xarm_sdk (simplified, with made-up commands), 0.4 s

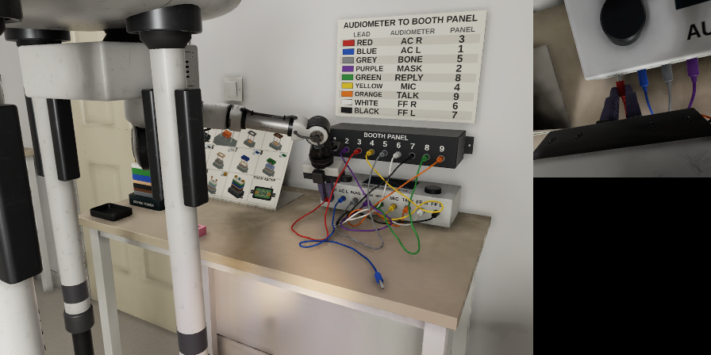R 791 -102 48, 35 0 -94, 0 -100 0, 12. Base. Camera -361 -603 438, 82 51 -26, 52 -85 -1
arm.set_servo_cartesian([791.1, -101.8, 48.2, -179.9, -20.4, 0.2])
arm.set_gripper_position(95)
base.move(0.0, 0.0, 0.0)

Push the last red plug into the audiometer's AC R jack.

arm.set_servo_cartesian([807.0, -103.0, 48.2, -180.1, -21.6, 0.1])
arm.set_gripper_position(3)
base.move(0.3, 0.0, 0.0)
